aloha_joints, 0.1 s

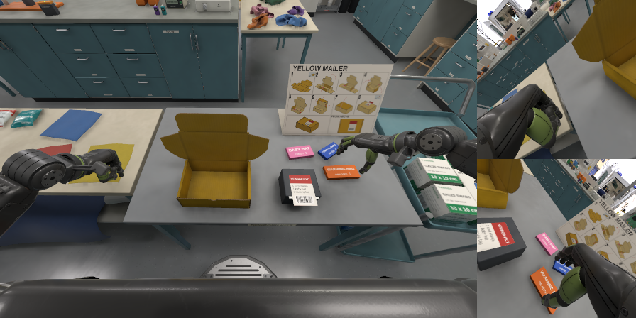R joints 45 83 -60 103 93 -40 -17, 447 -383 934, 1 2 -100, 86 51 2, 76, tips 15 1 125, 21 92 126, 4 92 125, -12 93 122, -28 94 107. L joints -19 64 15 126 50 -66 29, 388 377 940, 0 -1 -100, -100 0 0, 0, tips 21 -44 80, 17 -48 124, 6 -43 74, -10 -40 66, -22 -38 60. Torso joints 471. Base. Head 0 54. Camera 94 -1 1430, 59 0 -81, 0 -100 0
[-0.336, 1.113, 0.261, 2.201, 0.866, -1.154, 0.501, 0.00, 0.021, -0.044, 0.080, 0.017, -0.048, 0.124, 0.006, -0.043, 0.074, -0.010, -0.040, 0.066, -0.022, -0.038, 0.060, 0.785, 1.443, -1.041, 1.798, 1.624, -0.705, -0.293, 0.80, 0.015, 0.001, 0.125, 0.021, 0.092, 0.126, 0.004, 0.092, 0.125, -0.012, 0.093, 0.122, -0.028, 0.094, 0.107, 0.471, 0.000, 0.000, 0.000, -0.001, 0.944]

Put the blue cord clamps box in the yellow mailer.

[-0.333, 1.114, 0.257, 2.199, 0.866, -1.154, 0.502, 0.00, 0.022, -0.045, 0.081, 0.017, -0.048, 0.124, 0.006, -0.043, 0.075, -0.010, -0.040, 0.066, -0.022, -0.038, 0.060, 0.797, 1.380, -1.034, 1.723, 1.618, -0.730, -0.320, 0.80, 0.015, 0.001, 0.125, 0.021, 0.092, 0.126, 0.004, 0.092, 0.125, -0.012, 0.093, 0.122, -0.027, 0.094, 0.107, 0.471, 0.000, 0.000, 0.000, -0.002, 0.944]
